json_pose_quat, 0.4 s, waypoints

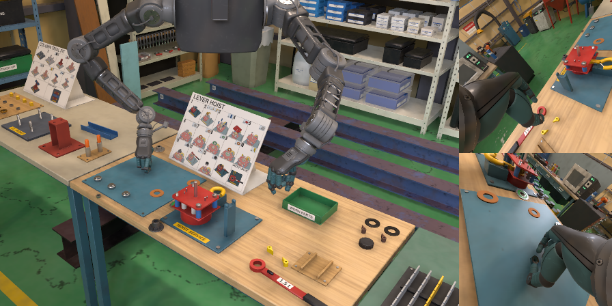R 176 -287 2, 0 1 -100, 100 -8 0, 16, tips 17 25 106, 17 69 108, 6 43 74, -10 41 66. L 667 165 215, -1 0 -100, -32 95 1, 17, tips 15 -25 125, 15 -70 125, 6 -43 74, -10 -40 66. Base. Camera 1833 -68 947, -88 6 -46, 6 100 2
{"right": {"position": [0.176, -0.287, 0.002], "rotation": [0.006, -0.733, -0.680, -0.004], "gripper": 0.016, "thumb": [0.017, 0.025, 0.106], "index": [0.017, 0.069, 0.108], "middle": [0.006, 0.043, 0.074], "ring": [-0.010, 0.041, 0.066]}, "left": {"position": [0.667, 0.165, 0.215], "rotation": [0.003, 0.162, -0.987, -0.002], "gripper": 0.017, "thumb": [0.015, -0.025, 0.125], "index": [0.015, -0.070, 0.125], "middle": [0.006, -0.043, 0.074], "ring": [-0.010, -0.040, 0.066]}, "base": [0.000, 0.000, 0.000]}

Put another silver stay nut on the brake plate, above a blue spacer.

{"right": {"position": [0.176, -0.288, -0.004], "gripper": 0.017, "thumb": [0.018, 0.025, 0.106], "ring": [-0.010, 0.041, 0.065]}, "left": {"index": [0.015, -0.069, 0.125], "middle": [0.006, -0.044, 0.074]}}
